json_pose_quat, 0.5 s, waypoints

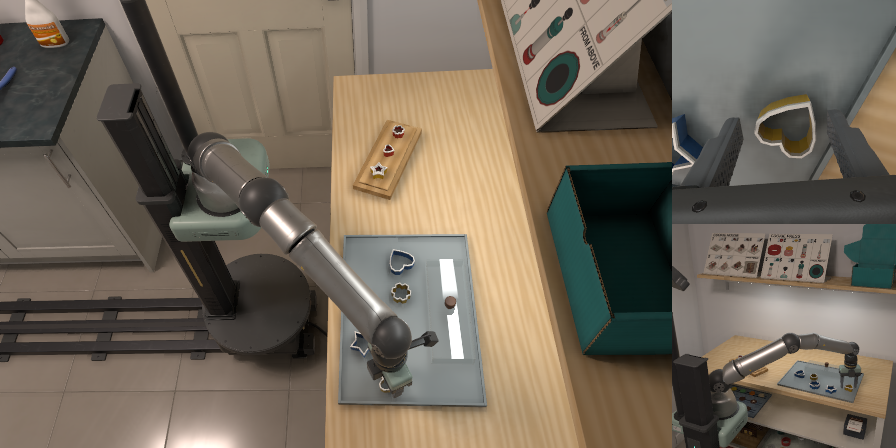R 476 -537 912, 0 0 -100, 42 -91 0, 64. Camera 445 -937 2087, -6 57 -82, 100 1 -7
{"arm": {"position": [0.476, -0.537, 0.912], "rotation": [0.001, -0.976, -0.217, 0.001], "gripper": 0.064}}

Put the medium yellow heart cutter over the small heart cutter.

{"arm": {"position": [0.476, -0.537, 0.910], "gripper": 0.024}}
